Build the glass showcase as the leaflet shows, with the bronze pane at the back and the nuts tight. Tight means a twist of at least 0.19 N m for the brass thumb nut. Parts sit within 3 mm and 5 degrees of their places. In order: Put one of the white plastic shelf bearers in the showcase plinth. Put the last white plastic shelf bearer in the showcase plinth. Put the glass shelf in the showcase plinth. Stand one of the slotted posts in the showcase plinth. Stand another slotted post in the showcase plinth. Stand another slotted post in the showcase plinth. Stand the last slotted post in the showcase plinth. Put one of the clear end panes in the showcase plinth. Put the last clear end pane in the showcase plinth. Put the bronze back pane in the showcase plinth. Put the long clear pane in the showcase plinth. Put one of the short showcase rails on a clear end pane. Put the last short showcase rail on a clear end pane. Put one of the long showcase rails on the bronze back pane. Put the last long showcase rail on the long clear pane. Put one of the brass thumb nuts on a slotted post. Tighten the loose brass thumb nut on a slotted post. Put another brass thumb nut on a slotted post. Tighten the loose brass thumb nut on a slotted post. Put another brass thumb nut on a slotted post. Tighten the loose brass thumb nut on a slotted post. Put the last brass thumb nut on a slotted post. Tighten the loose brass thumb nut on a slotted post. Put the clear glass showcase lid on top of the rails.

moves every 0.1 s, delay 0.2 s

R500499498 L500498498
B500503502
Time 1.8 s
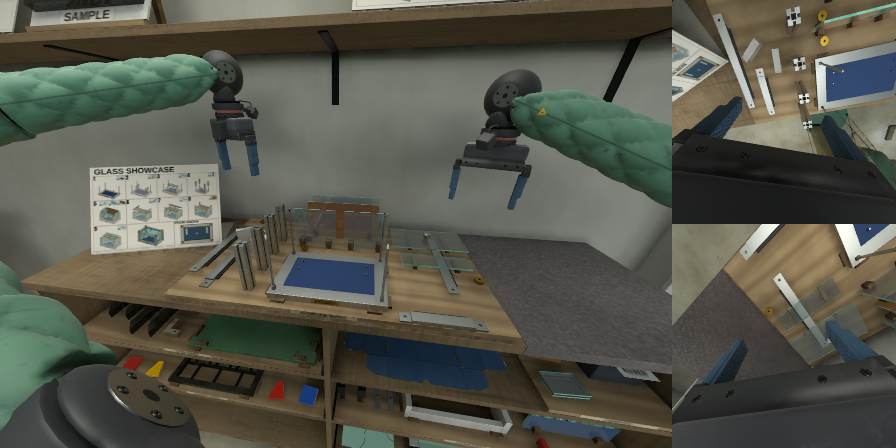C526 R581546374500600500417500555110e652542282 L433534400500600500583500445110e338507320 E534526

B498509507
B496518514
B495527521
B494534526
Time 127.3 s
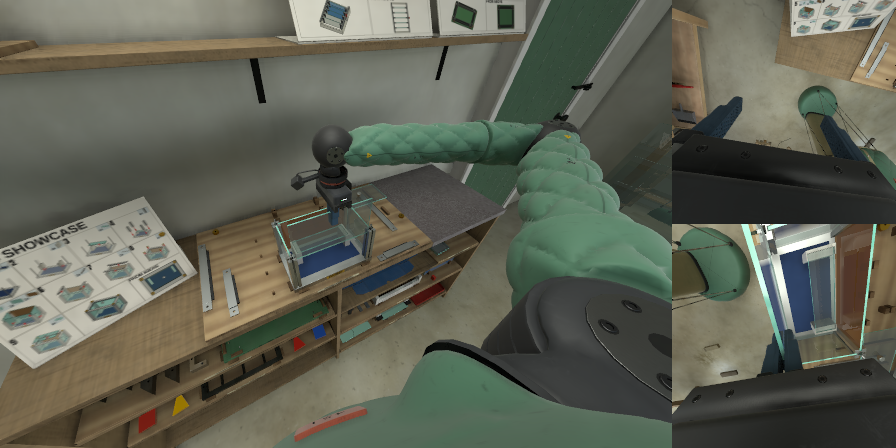C543 R495606364500600500454500589004e621556375 L314527258500600500589500545110e336501137 E473543

R501519500
R501520499e499508501
R502520499e498506501
R502520499
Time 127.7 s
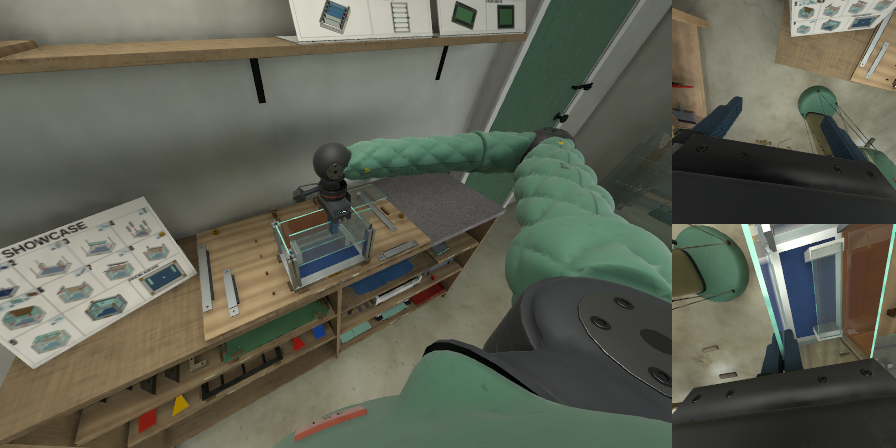C543 R495616364500600500454500589004e621560375 L314527258500600500589500545110e336501137 E473543

R501519499
R501519500
R502520500
R502518500
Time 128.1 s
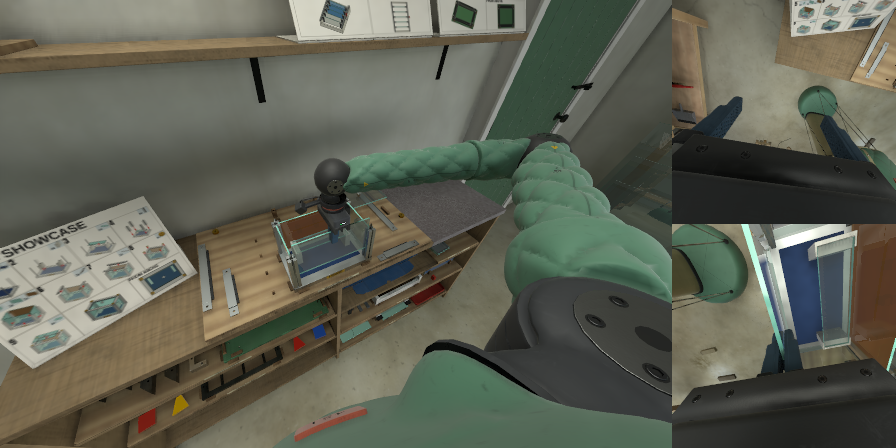C543 R495625364500600500454500589004e620563375 L314527258500600500589500545110e336501137 E473543

R501517499
R501512499
R501508499
hold
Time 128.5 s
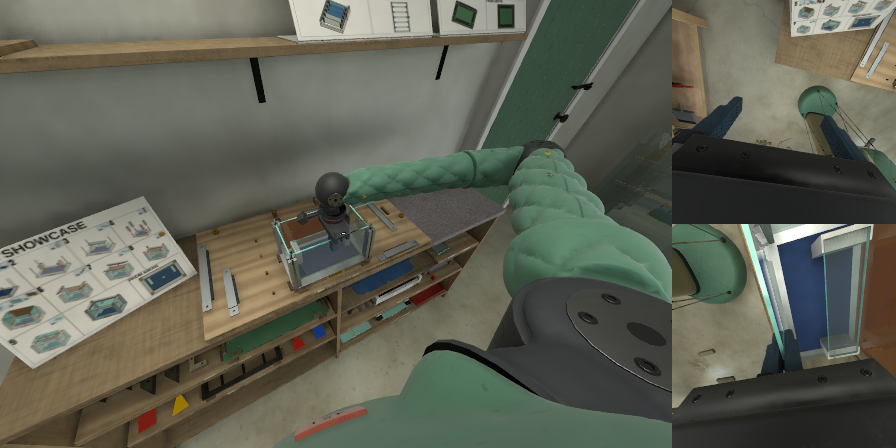C543 R495634364500600500454500589004e620567374 L314527258500600500589500545110e336501137 E473543

hold
hold
hold
R502499500500500501518
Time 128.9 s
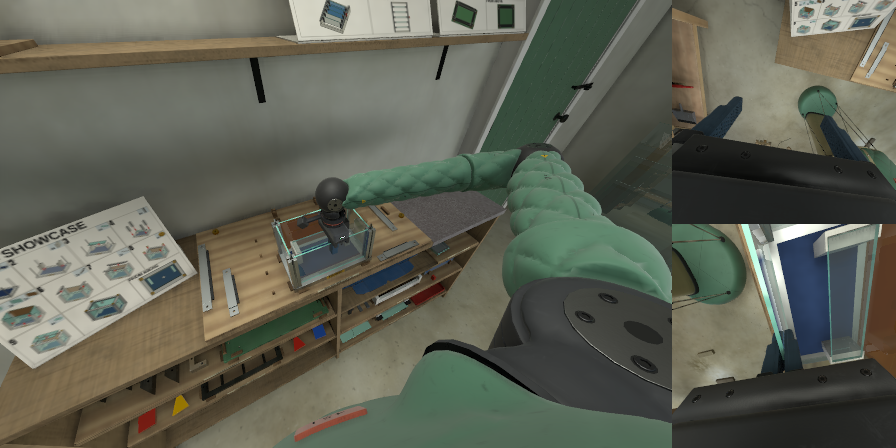C543 R495637364500600500454500589004e620568374 L314527258500600500589500545110e336501137 E473543

hold
hold
R501499499
hold
hold
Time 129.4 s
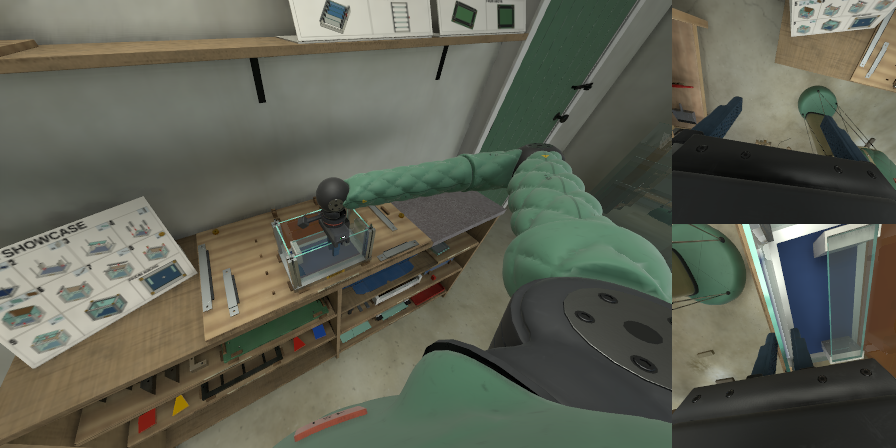C543 R495637364500600500454500589022e620568374 L314527258500600500589500545110e336501137 E473543

hold
hold
R501492500
R502484500
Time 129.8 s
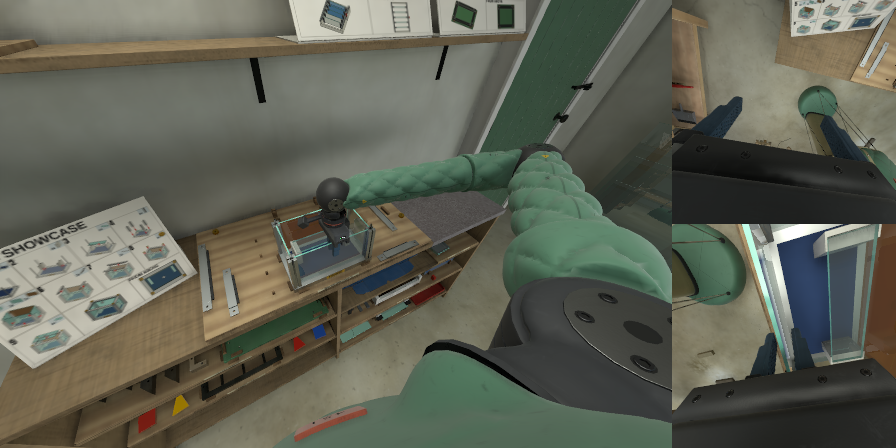C543 R495637364500600500454500589022e620568374 L314527258500600500589500545110e336501137 E473543

R506471501e503487499
R513462503500500500527e510482495
R527461510e523479486
R541471515
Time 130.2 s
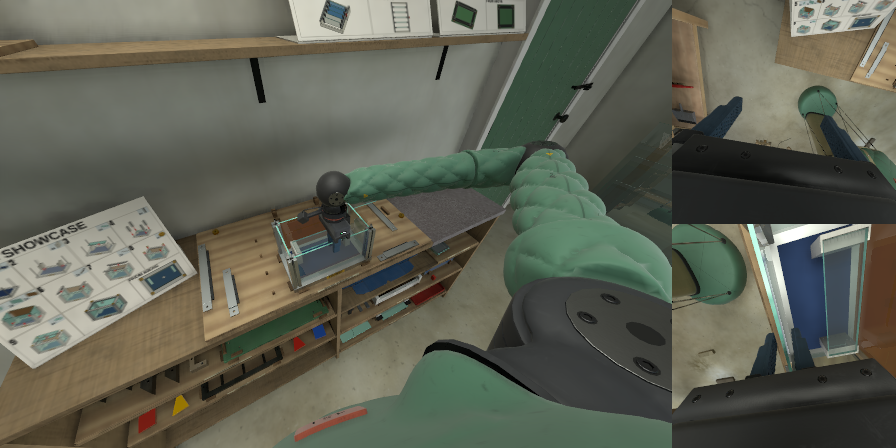C543 R496631365499600500454500589022e622566374 L314527258500600500589500545110e336501137 E473543

R550482519
R554493521
R554500522
R554501522
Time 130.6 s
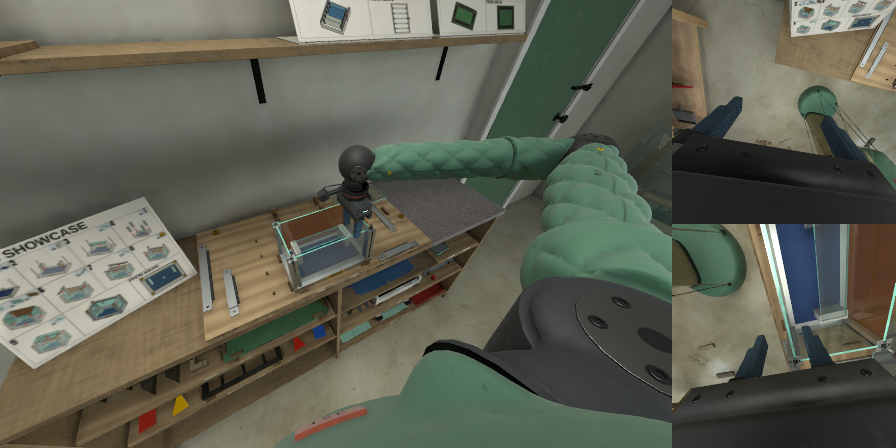C543 R512618371499600500454499589049e638558362 L314527258500600500589500545110e336501137 E473543

R553503521
R553507521
R550519520
R542532516
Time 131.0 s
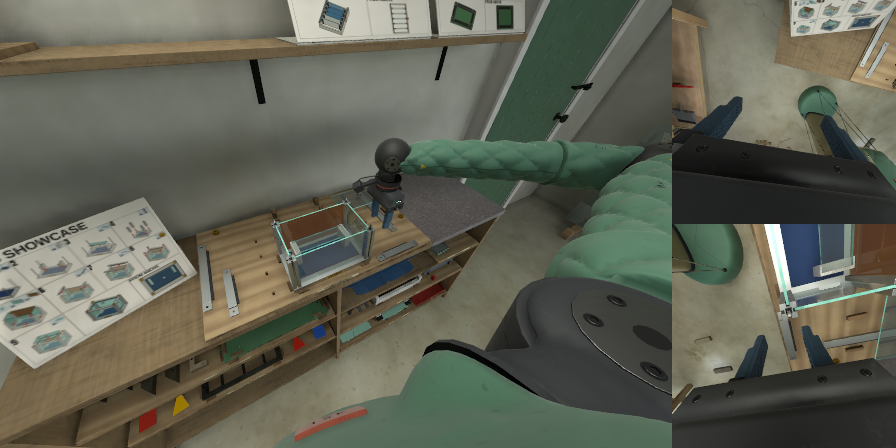C543 R534619381499600500454500589049e655556344 L313527259500600500589500545110e335501137 E473543

R529543511
R517550506
R508551503
R502544500
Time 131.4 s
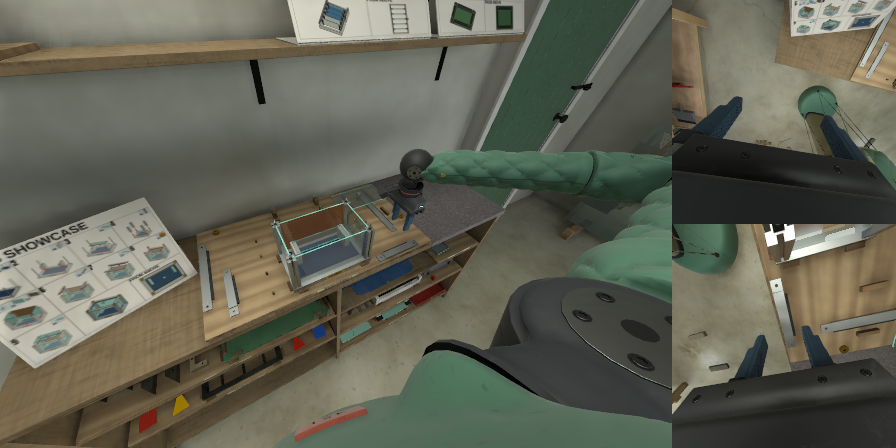C543 R552632389499600500454500589049e663555333 L313527259500600500589500545110e335501138 E473543

R500532499
R500517499
R500507498
R500501498
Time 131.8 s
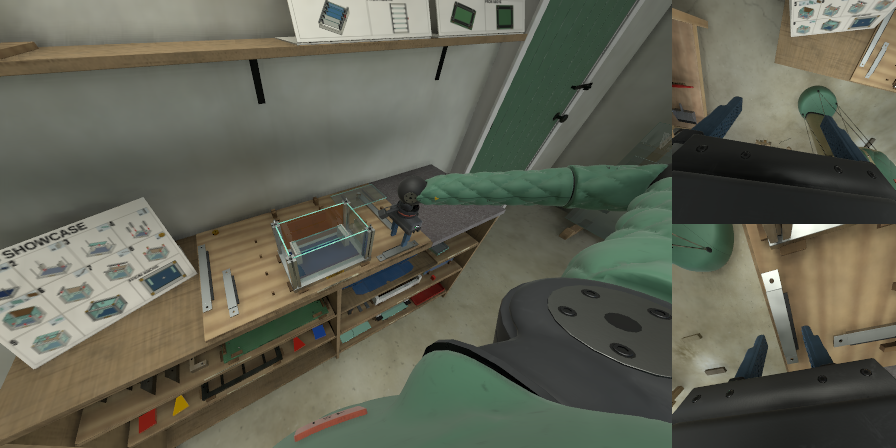C543 R554652389500600500454500589049e662558335 L313527259500600500589500545110e335501137 E473543

hold
hold
hold
hold
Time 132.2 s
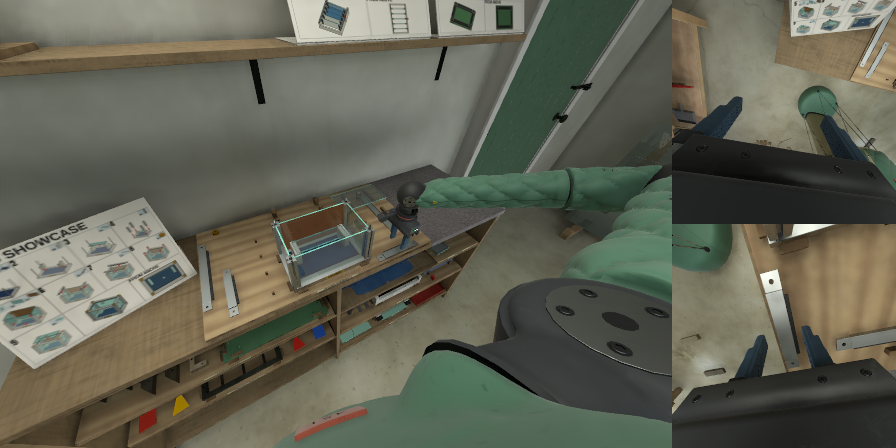C543 R554654389499600500454500589049e661559336 L313527259500600500589500545110e335501137 E473543

hold
R500499500
hold
R500499499
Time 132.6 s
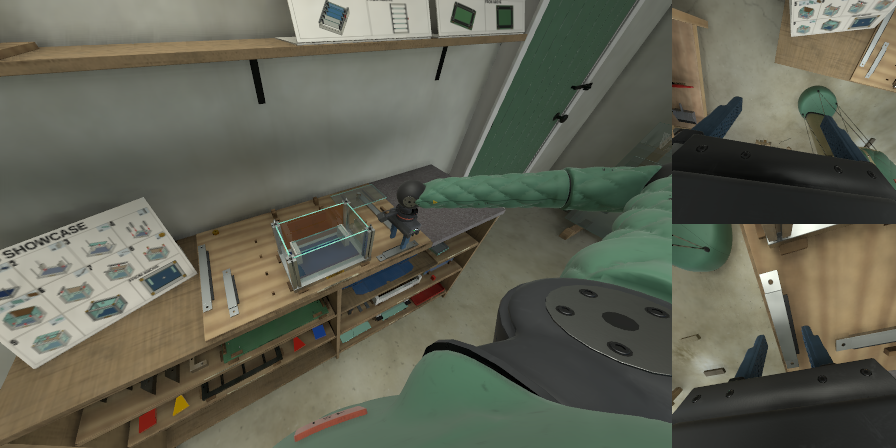C543 R554654389500600500454500589049e661559336 L313527259500600500589500545110e335501137 E473543

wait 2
R505504501
R508511503
R508519502e496502506
R505525501e493504509
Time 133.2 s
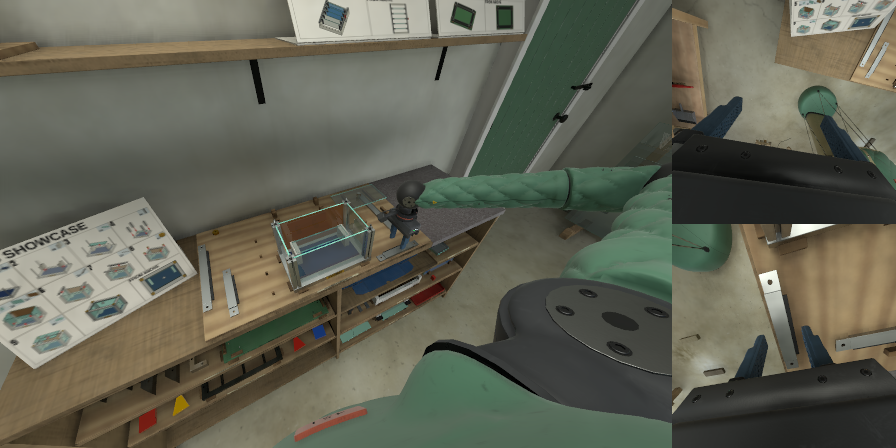C543 R554655390500600500454500589049e661559336 L313527259500600500589500545110e335501137 E473543

R502522501
R501514499
R501506499
hold
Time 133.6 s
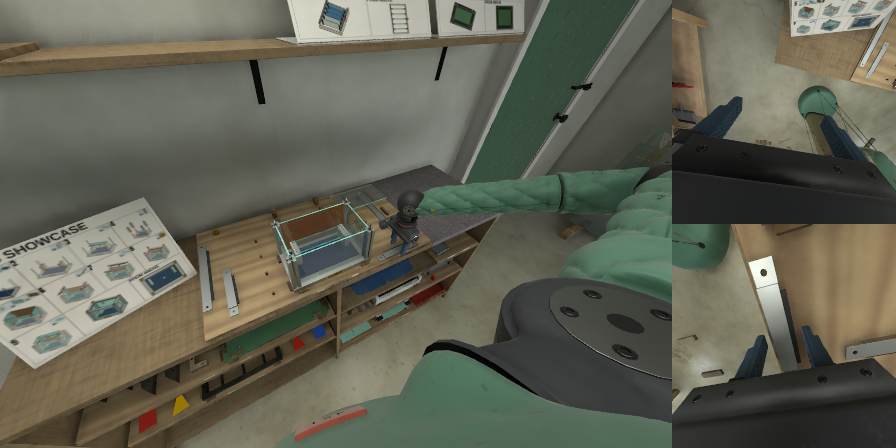C543 R556665391500600500454500589049e660560338 L313527259500600500589500545110e335501137 E473543

hold
hold
R500499499500500500460
R500499499500500500460
